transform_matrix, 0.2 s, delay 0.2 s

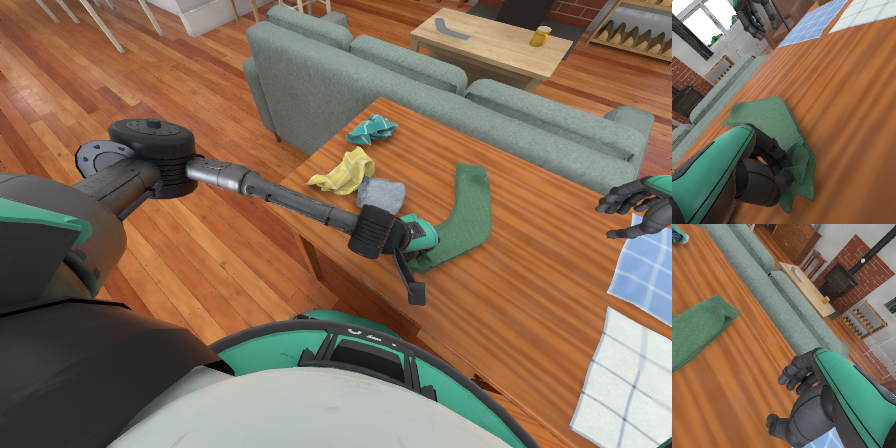R 444 -414 896, 1 0 -100, 100 0 1, 40, tips 15 19 124, 21 74 125, 4 74 125, -12 75 121, -28 77 109. L 328 -85 796, 3 -5 -100, -63 78 -6, 0, tips 15 -45 122, 20 -59 125, 4 -55 124, -12 -53 122, -28 -55 109. Base. Head 15 55. Camera 120 19 1277, 45 15 -88, 26 -97 -3
right matrix: 0.003 1.000 0.008 0.444 1.000 -0.003 -0.001 -0.414 -0.001 0.008 -1.000 0.896; gripper: 0.040; thumb: 0.015 0.019 0.124; index: 0.021 0.074 0.125; middle: 0.004 0.074 0.125; ring: -0.012 0.075 0.121; little: -0.028 0.077 0.109
left matrix: -0.779 -0.627 0.030 0.328 -0.627 0.777 -0.052 -0.085 0.009 -0.059 -0.998 0.796; gripper: 0.000; thumb: 0.015 -0.045 0.122; index: 0.020 -0.059 0.125; middle: 0.004 -0.055 0.124; ring: -0.012 -0.053 0.122; little: -0.028 -0.055 0.109
base: 0.000 0.000 0.000
head: 0.261 0.961

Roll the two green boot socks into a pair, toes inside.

right matrix: 0.003 1.000 0.007 0.444 1.000 -0.003 0.000 -0.414 0.000 0.007 -1.000 0.896; gripper: 0.039; little: -0.028 0.076 0.109
left matrix: -0.773 -0.631 -0.067 0.331 -0.635 0.770 0.069 -0.085 0.008 0.096 -0.995 0.803; thumb: 0.019 -0.067 0.110; index: 0.020 -0.042 0.118; middle: 0.005 -0.049 0.121
